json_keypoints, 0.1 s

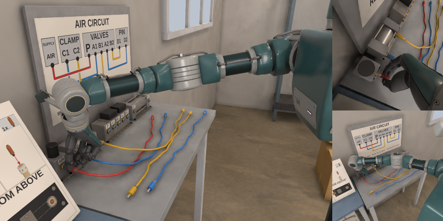R 687 42 46, 25 34 -91, -23 -89 -40, 8, tips 15 36 124, 23 59 125, 7 59 125, -10 43 56, -22 41 51. Base. Camera 356 611 454, 12 -92 -37, -99 -12 0
{"arm": {"points": [656.6, 0.7, 155.0, 689.8, 54.2, 51.9, 683.4, 29.0, 40.6], "thumb": [14.9, 35.8, 123.8], "index": [22.9, 59.0, 125.0], "middle": [6.7, 59.4, 124.9], "ring": [-9.9, 43.3, 55.8], "little": [-21.7, 41.4, 50.8]}, "base": [0.0, 0.0, 0.000]}

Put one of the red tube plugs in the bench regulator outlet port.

{"arm": {"points": [658.2, 0.3, 154.7, 690.5, 50.1, 49.9, 686.0, 32.3, 42.0], "thumb": [17.4, 54.9, 115.8], "index": [21.5, 49.9, 121.8], "middle": [5.8, 48.5, 120.0], "ring": [-10.0, 43.5, 55.6], "little": [-21.0, 40.6, 51.5]}}
